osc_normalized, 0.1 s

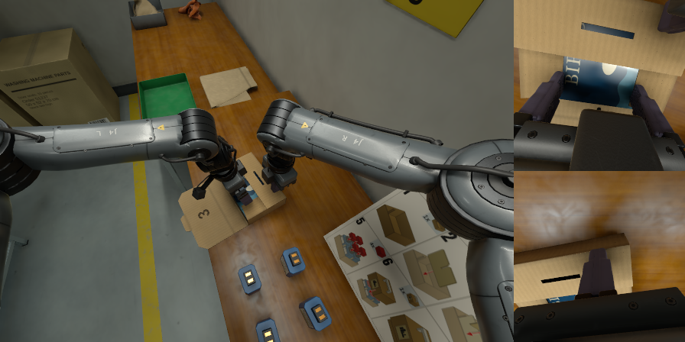R 546 0 936, 0 0 -100, -76 -64 0, 0. L 530 113 928, 15 -18 -97, -76 -65 0, 93. Base. Head 9 57. Camera 231 11 1497, 54 9 -83, 15 -99 0

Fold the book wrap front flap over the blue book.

[0.000, 0.000, 0.000, 0.000, 0.000, 0.000, 1.00, -0.025, 0.027, 0.057, 0.017, -0.004, -0.047, -0.98, 0.000, 0.000, 0.000, 0.000, 0.000]
